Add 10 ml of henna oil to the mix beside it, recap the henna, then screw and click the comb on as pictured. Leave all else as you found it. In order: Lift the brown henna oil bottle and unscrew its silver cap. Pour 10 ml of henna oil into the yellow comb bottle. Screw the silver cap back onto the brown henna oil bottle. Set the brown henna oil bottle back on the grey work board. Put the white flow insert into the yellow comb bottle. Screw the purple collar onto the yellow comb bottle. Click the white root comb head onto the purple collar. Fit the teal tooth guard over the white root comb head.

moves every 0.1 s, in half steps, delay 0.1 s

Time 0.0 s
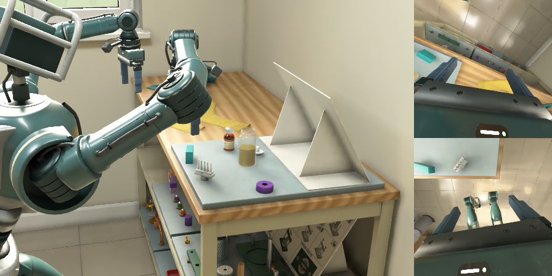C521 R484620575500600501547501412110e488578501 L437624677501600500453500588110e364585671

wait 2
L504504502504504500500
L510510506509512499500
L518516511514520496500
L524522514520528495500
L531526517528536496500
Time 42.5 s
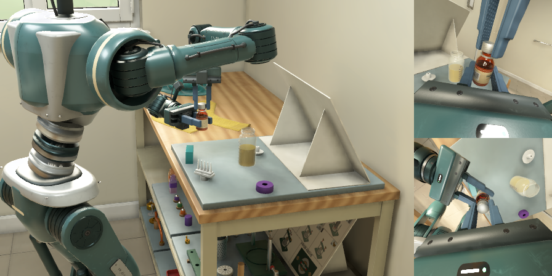C521 R495626634500600500600500507026e529564567 L498637631570500429429499430035e394607688

R500486500500478500500
R500480500
R500478500
R500482500
hold
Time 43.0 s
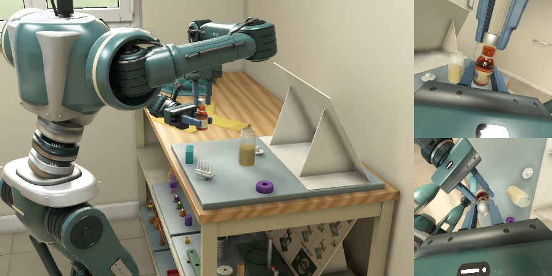C521 R495622634500600500596500529026e529563567 L498637630570500429429500430035e394607688

R500498500
hold
hold
R500480500 L503498494490500515500
R500460500 L509498488480500530500
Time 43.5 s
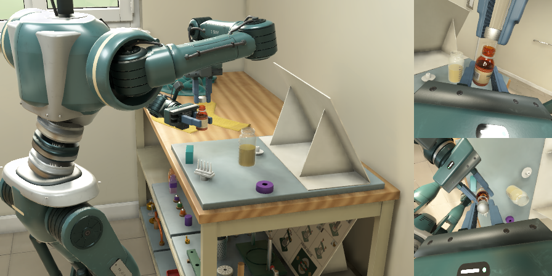C521 R495621634500600500596500529026e529562567 L498637630570500429429500430035e394607688

R500454500 L520496483477500536500
R503460501 L534496483476500539500
R501476502 L545494481478500538500
R500492500 L552492479478500538500
L557492479475500537500
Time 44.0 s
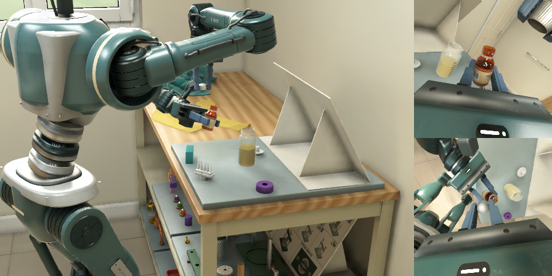C521 R495611634500600500596500529026e528558566 L505636626569508428435463434035e404600688

L558492480475500537500e572458477
L552498482477500536500e570458473
L544508484478500538500e559470470
L530516487476500539500e548480472
L517518490477500536500e537484476
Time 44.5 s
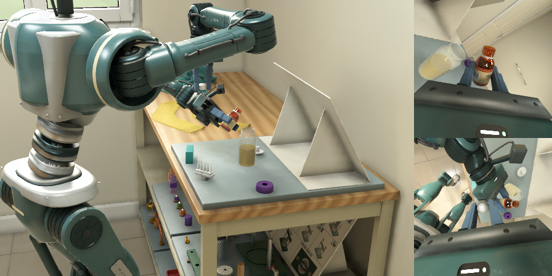C521 R495611634501600500596500529026e528558566 L520635621564516425455429446035e422590682

L506514494477500536500e527484482
L498510497479500535500e518480487
L497504499487500521500
hold
hold
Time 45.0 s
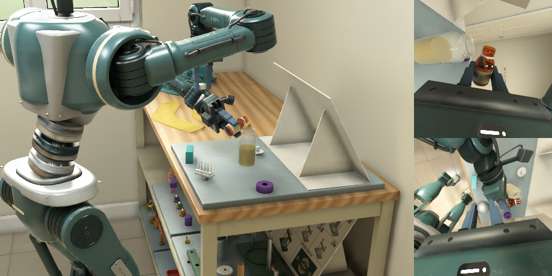C521 R495611634500600500596500529026e529557566 L522638619558521421480410462035e429586677

hold
hold
hold
hold
hold
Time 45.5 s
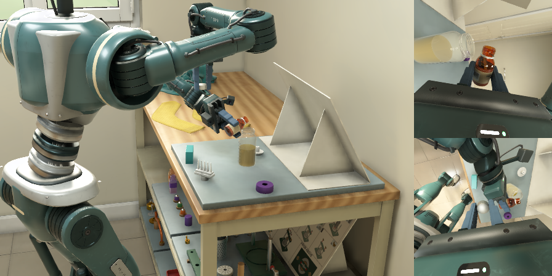C521 R495611634500600500596500529026e529558566 L522638619558521421480410462035e429586677

hold
hold
L500500500497500506500
L500500500494500510500
L500500500494500510500
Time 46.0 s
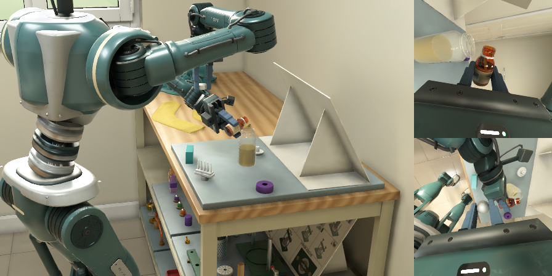C521 R495611634500600500596500529026e529558566 L522639619558521421482409463035e429585677

L499500498493500508500
L499498498493500508500
L500498500494500510500
L500498500494500510500
L499498498493500508500
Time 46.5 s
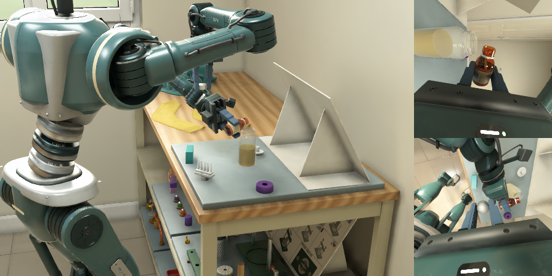C521 R495611634500600500596500529026e529558566 L522638619556522420491406468035e431584676

L500498500493500508500
L500498500494500510500
L500498500494500510500
L500498500496500509500
L500496500495500507500
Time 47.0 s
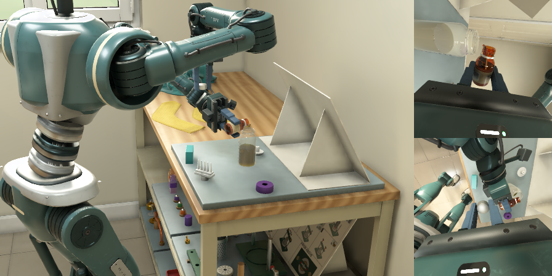C521 R495611634500600500596500529026e529558566 L521638619554522419500404474035e432583675

L500496500493500508500
hold
hold
hold
hold
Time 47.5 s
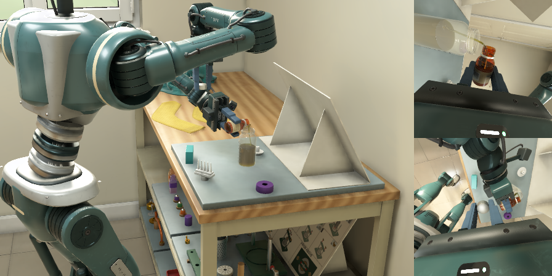C521 R495611634500600500596500529026e529558566 L521637619553522418505403477035e432582675

L500502500504500495500
L500504500507500489500
L500504500510500485500
L500502500509500483500
L500502500506500490500
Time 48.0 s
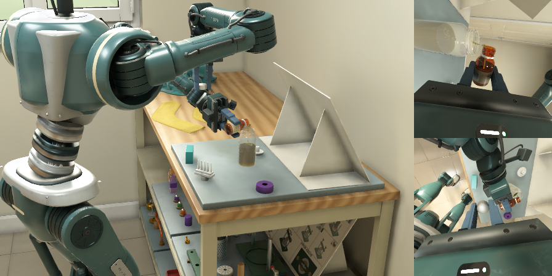C521 R495611634500600500596500529026e529558566 L522638619554522419498404472035e432583675

hold
hold
hold
L500498500
hold
